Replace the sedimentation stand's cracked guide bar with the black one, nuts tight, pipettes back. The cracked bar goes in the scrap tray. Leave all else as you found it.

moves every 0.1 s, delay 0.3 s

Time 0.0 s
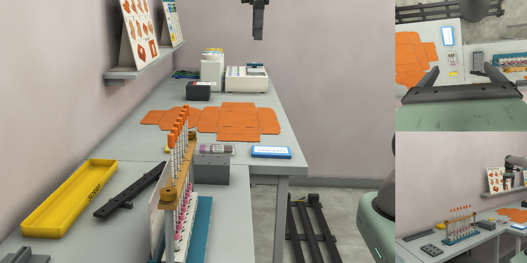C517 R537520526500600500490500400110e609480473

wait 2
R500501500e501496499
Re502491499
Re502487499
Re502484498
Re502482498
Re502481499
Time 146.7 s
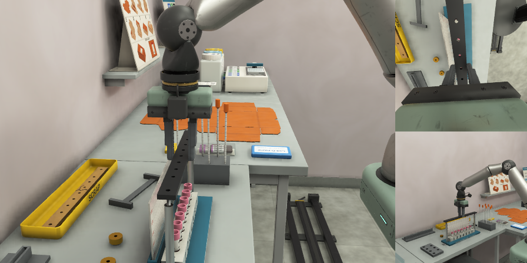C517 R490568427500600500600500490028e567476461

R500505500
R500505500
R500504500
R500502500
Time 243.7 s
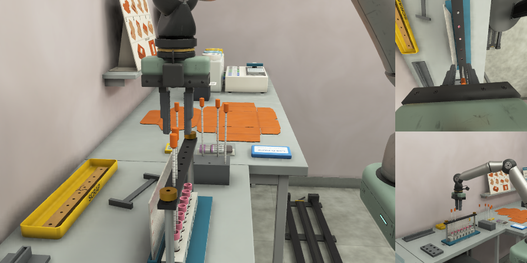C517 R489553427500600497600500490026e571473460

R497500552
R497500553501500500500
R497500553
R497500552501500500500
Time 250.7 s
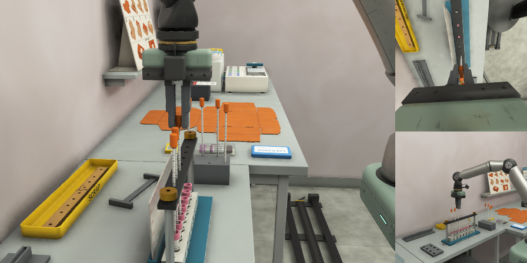C517 R490552420500600498600500491011e570474457

hold
R500500500500500500515
hold
hold
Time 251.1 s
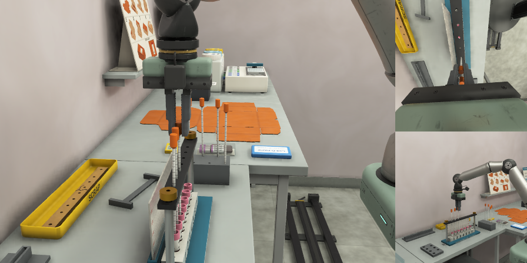C517 R490553420500600498600500491011e570474457

hold
hold
R501499506
R502499514
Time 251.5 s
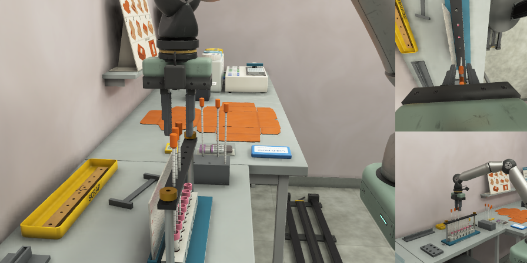C517 R490553420500600498600500491026e570474457

R505499527
R508499537
R513499543
R516499545
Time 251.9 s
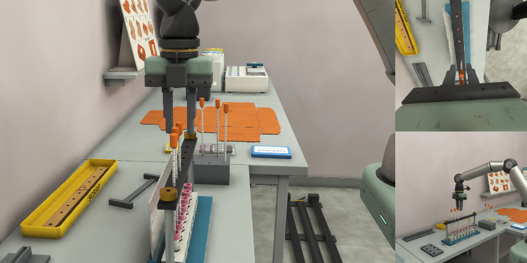C517 R491553426500600498600500491026e572472460

R517499546501500499500
R517500546
R518500546
R518500546
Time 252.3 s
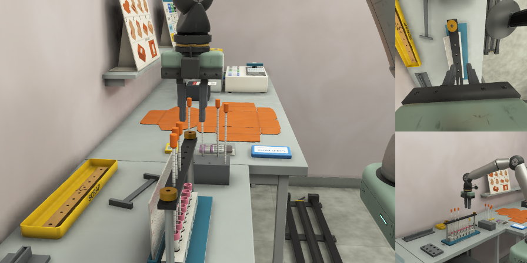C517 R497553446500600499600500491026e581467466

R518500546
R517500546
R518500546501500500500
R517501544
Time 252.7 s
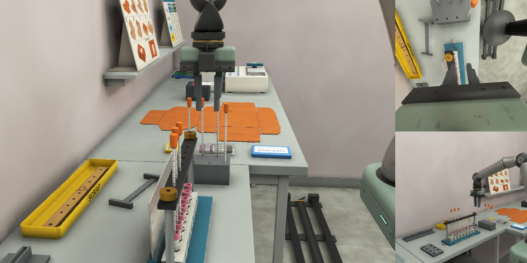C517 R505553466500600499600500491026e590464470

R515500539
R512500533
R509500523
R505500513
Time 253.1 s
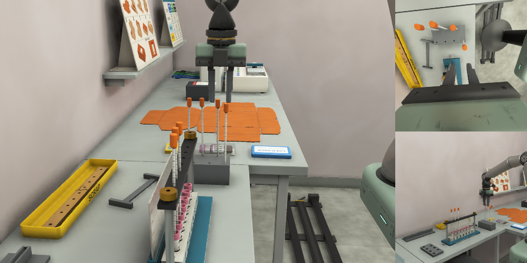C517 R513553485500600500600500491026e596462472

R502500506
hold
hold
hold
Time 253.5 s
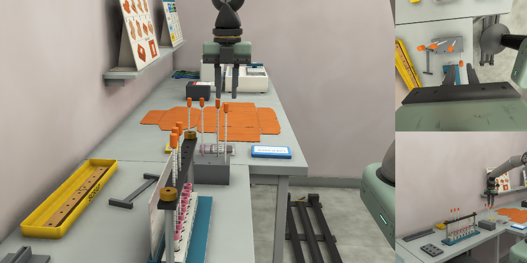C517 R515553492500600500600500491026e598462473

R500504499
R500509499
R500515499
R500519499
R500516499
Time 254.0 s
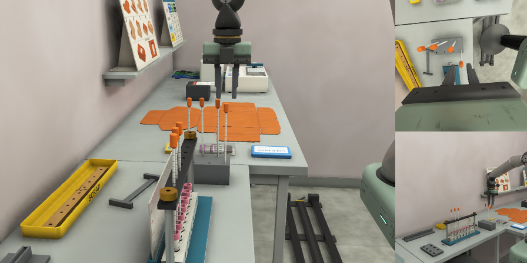C517 R515554492500600500600500491026e597462474

R500511499
hold
hold
hold
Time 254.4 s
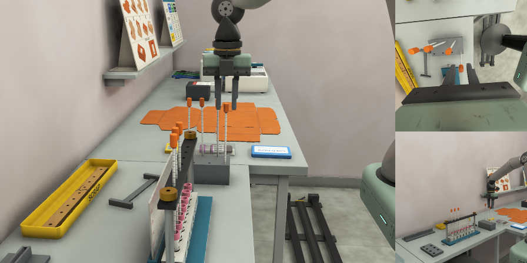C517 R515561491500600500600500491026e595463475

R499500500500500500484
hold
R500500500
R501500500500500500497
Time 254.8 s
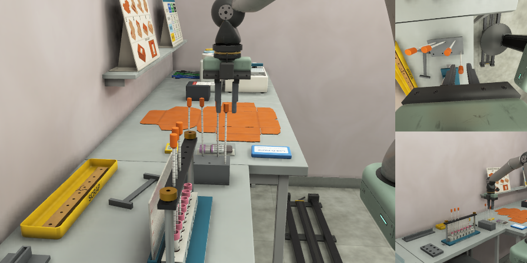C517 R515562491500600500600500491021e594463475

hold
R500500500
R500496500
R500489500
